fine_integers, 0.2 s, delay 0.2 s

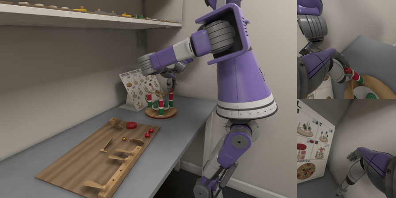R 490 -400 172, 27 -32 -91, 59 -69 42, 96, tips 15 -12 123, 21 106 124, 4 106 125, -13 107 122. L 384 -167 156, 2 -2 -100, 18 98 -2, 21, tips 16 -29 124, 24 -65 125, 6 -65 125, -10 -42 57. Base. Camera -135 899 501, 53 -78 -33, -84 -54 -4
48994,-39969,17220,25594,9385,2018,9600,1494,-1209,12305,2110,10568,12423,397,10634,12531,-1253,10671,12162,38386,-16682,15552,2760,31045,-324,2089,1596,-2875,12446,2383,-6456,12499,615,-6472,12526,-988,-4188,5663,0,0,0

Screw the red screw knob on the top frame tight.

48993,-39976,17189,25594,9389,2008,9600,1492,-1200,12307,2113,10562,12425,393,10631,12533,-1256,10666,12164,38377,-16713,15480,-4042,30999,-381,2541,1653,-2625,12475,2412,-6684,12527,621,-6758,12565,-984,-4121,5720,-8,13,0
